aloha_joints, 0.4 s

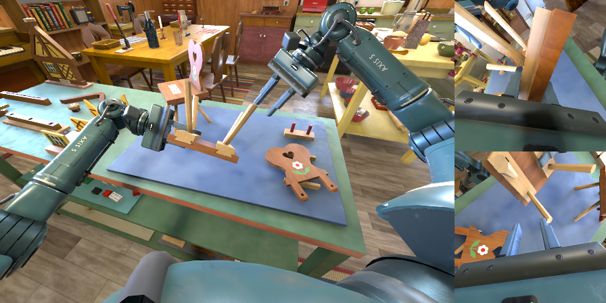R joints 67 61 -40 98 -71 94 -78, 464 -261 190, 11 58 -81, 87 33 36, 35. L joints 61 10 -49 63 -60 86 -126, 474 -70 122, -46 -84 -28, -44 49 -75, 29. Torso joints 242. Base. Head -20 43. Camera 108 -28 415, 69 -25 -68, -34 -94 0
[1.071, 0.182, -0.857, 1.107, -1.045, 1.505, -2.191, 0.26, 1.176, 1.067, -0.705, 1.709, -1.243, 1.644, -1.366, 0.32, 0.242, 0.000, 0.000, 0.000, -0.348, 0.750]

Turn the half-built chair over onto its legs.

[1.028, 0.243, -0.864, 1.256, -1.026, 1.348, -1.846, 0.01, 1.185, 1.207, -0.739, 1.843, -1.249, 1.605, -1.065, 0.32, 0.241, 0.000, 0.000, 0.000, -0.347, 0.749]
